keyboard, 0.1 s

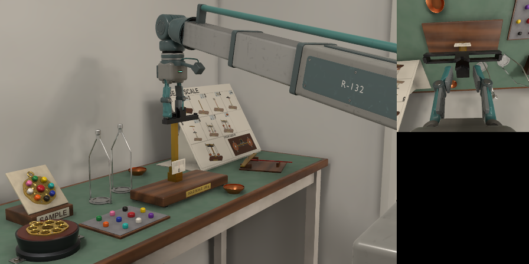R -70 157 1328, 0 100 0, -61 0 -79, 39. Base. Camera 385, 0 16 99, 100 0 0

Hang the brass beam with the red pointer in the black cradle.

> r8 w9 q3
